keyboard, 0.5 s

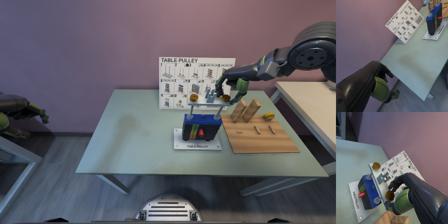R 202 291 326, -1 100 0, -57 -1 82, 34, tips 15 22 124, 24 71 126, 6 71 125, -10 40 66, -21 39 60. L -395 309 213, 1 100 0, -43 1 -90, 23, tips 15 -20 125, 15 -74 125, 6 -43 74, -10 -40 66, -21 -39 60. Base. Head 0 49. Camera 585, 0 75 66, 100 0 0

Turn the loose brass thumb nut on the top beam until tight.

R> x29 thumb 3 24 -9 index -2 -11 -4 middle -1 -10 -5 ring 0 0 -3 little 0 0 -1 L> x1
